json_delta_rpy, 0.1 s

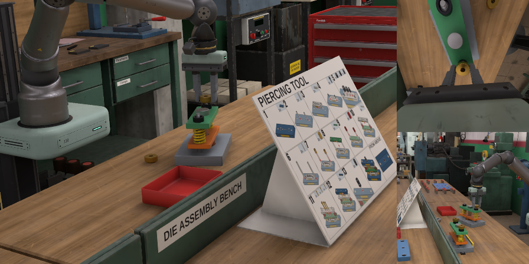R 584 64 137, 0 0 -100, -98 -21 1, 33. Base. Camera 1499 -1366 552, -53 80 -29, 84 54 -5

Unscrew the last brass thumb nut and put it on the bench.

{"arm": {"position": {"x": -0.4, "y": -0.3, "z": 0.1}, "rotation": {"roll": 0.4, "pitch": 0.2, "yaw": 11.8}, "grip": 0.18}}
